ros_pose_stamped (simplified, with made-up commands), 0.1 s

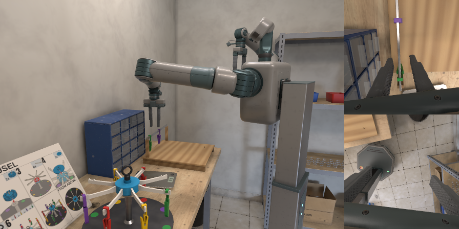R 338 -354 548, 0 0 -100, 0 -100 0, 128. L 649 180 222, -1 0 -100, -89 -46 0, 36. Base. Camera -336 1221 571, 62 -76 -19, -78 -63 0
right_pose: {position: {x: 0.3378, y: -0.3535, z: 0.5476}, orientation: {x: -1.000, y: 0.000, z: 0.001, w: 0.001}}
right_gripper: {position: 0.1280}
left_pose: {position: {x: 0.6488, y: 0.1799, z: 0.2222}, orientation: {x: 0.856, y: -0.517, z: -0.004, w: 0.000}}
left_gripper: {position: 0.0360}
base: {forward: 0.0000, left: 0.0000, turn_left: 0.000}

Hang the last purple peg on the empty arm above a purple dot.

right_pose: {position: {x: 0.3377, y: -0.3543, z: 0.5477}, orientation: {x: -1.000, y: 0.000, z: 0.001, w: 0.001}}
left_pose: {position: {x: 0.6748, y: 0.1233, z: 0.2231}, orientation: {x: 0.834, y: -0.552, z: 0.000, w: 0.001}}
base: {forward: -0.0001, left: 0.0001, turn_left: 0.000}
